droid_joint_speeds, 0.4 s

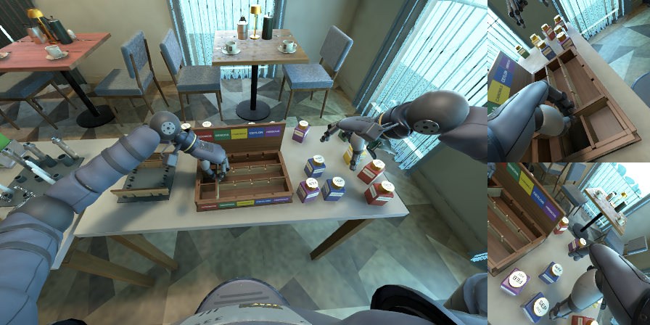R joints 66 84 -60 129 -107 64 -148, 450 -302 174, 0 0 -100, 96 29 0, 96, tips 15 -11 123, 23 106 124, 6 106 125, -10 40 66, -21 39 59. L joints 55 33 -58 98 88 -75 -33, 472 52 63, -10 -1 -99, -3 100 -1, 0, tips 14 -40 124, 23 -53 125, 6 -53 125, -10 -43 56, -22 -42 51. Torso joints 667. Base. Head -5 51. Camera 125 -6 553, 63 -5 -77, -9 -100 0

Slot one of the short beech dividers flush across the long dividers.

[0.00, 0.00, 0.00, 0.00, 0.00, 0.00, 0.00, 0.00, 0.000, 0.000, 0.000, 0.000, 0.000, 0.000, 0.000, 0.000, 0.000, 0.000, 0.000, 0.000, 0.000, 0.000, 0.000, -0.02, 0.01, 0.00, 0.01, -0.01, 0.02, -0.01, 1.00, 0.000, 0.000, 0.000, 0.000, 0.000, 0.000, 0.000, 0.000, 0.000, 0.000, 0.000, 0.000, 0.000, 0.000, 0.000, 0.000, 0.000, 0.000, 0.000, 0.00, 0.00]
